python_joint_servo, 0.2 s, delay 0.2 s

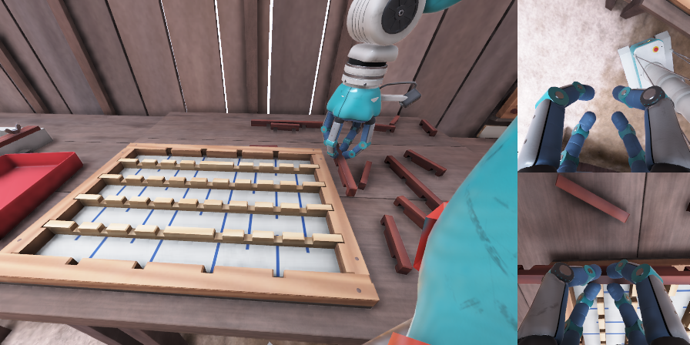R joints 38 98 -66 135 74 -62 -34, 270 -407 76, 1 -1 -100, 6 100 -1, 14, tips 0 -13 122, 14 0 122, 0 14 122, -14 0 122. L joints 81 79 -73 120 -80 85 -7, 388 303 227, -1 0 -100, 41 -91 0, 31, tips 0 22 123, 22 0 123, 0 -22 123, -22 0 123. Torso joints 491. Base. Head -43 38. Camera 139 -59 277, 58 -54 -61, -68 -73 0
right.servo_j([0.668, 1.710, -1.156, 2.360, 1.294, -1.082, -0.592])
right.gripper.move(0.014)
right.move_thumb(0.000, -0.013, 0.122)
right.move_index(0.014, 0.000, 0.122)
right.move_middle(0.000, 0.014, 0.122)
right.move_ring(-0.014, 0.000, 0.122)
left.servo_j([1.407, 1.375, -1.269, 2.098, -1.403, 1.487, -0.130])
left.gripper.move(0.031)
left.move_thumb(0.000, 0.022, 0.123)
left.move_index(0.022, 0.000, 0.123)
left.move_middle(0.000, -0.022, 0.123)
left.move_ring(-0.022, 0.000, 0.123)
torso.move(0.491)
base.move(0.000, 0.000, 0.000)
head.move(-0.752, 0.658)

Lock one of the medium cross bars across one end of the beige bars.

right.servo_j([0.797, 1.420, -1.195, 2.431, 1.187, -1.306, -0.308])
right.gripper.move(0.000)
right.move_thumb(0.000, 0.008, 0.107)
right.move_index(-0.019, 0.000, 0.097)
right.move_middle(0.000, -0.017, 0.097)
right.move_ring(0.019, 0.000, 0.097)
left.servo_j([1.406, 1.376, -1.269, 2.100, -1.404, 1.487, -0.129])
left.move_thumb(0.000, 0.023, 0.123)
left.move_index(0.023, 0.000, 0.123)
